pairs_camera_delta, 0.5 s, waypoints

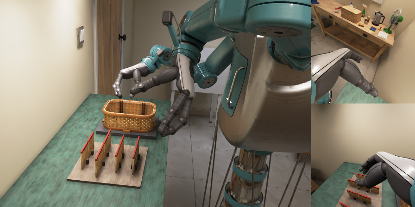R -106 -33 978, -12 90 -41, -99 -11 5, 25, tips 15 26 124, 21 65 125, 4 67 125. L -14 11 569, -79 61 -1, -53 -67 52, 96, tips 15 12 123, 21 -106 124, 4 -106 125. Base. Camera 623, 7 -92 -39

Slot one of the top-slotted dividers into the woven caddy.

R: position x=-11 y=+38 z=+1 rotation rx=+4.0 ry=+0.3 rz=-1.5 grip=-2 thumb thumb_x=+0 thumb_y=+1 thumb_z=+0 index index_x=+0 index_y=+0 index_z=+0 middle middle_x=+0 middle_y=-1 middle_z=+0 | L: position x=+0 y=+0 z=+0 | base forward=+0 left=+0 turn_left=+0.0
